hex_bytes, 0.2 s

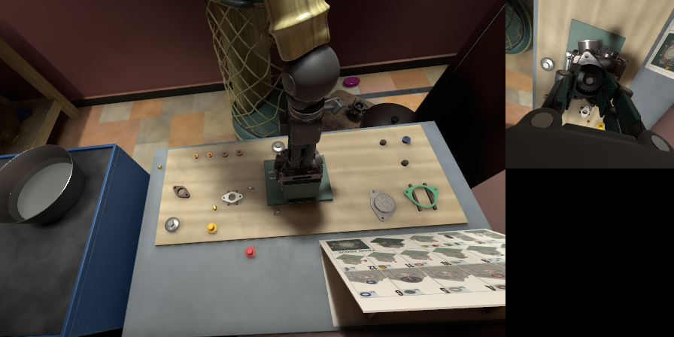R 63 493 308, 0 100 0, 5 0 -100, 40. Camera 670, -9 87 48, 99 10 0

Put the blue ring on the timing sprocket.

89A7D07BD7D9848839A47
